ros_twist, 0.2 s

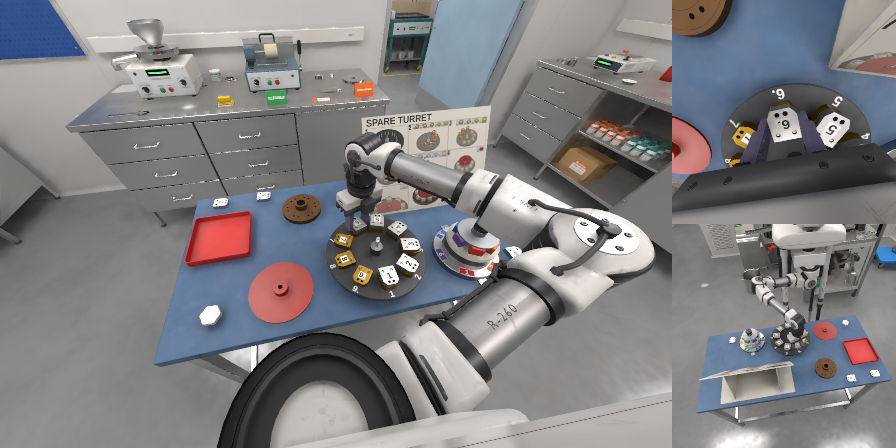R 660 -133 71, 0 0 -100, 40 -92 0, 38. Base. Head -9 49. Camera 247 -11 551, 65 -10 -75, -15 -99 0

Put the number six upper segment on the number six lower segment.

twist: {linear: {x: 0.000, y: 0.000, z: 0.008}, angular: {x: 0.00, y: 0.00, z: 0.00}}
gripper: {position: 0.028}
cmd_vel: {linear: {x: 0.000, y: 0.000}, angular: {z: 0.00}}
head: {pan: 0.00, tilt: 0.00}
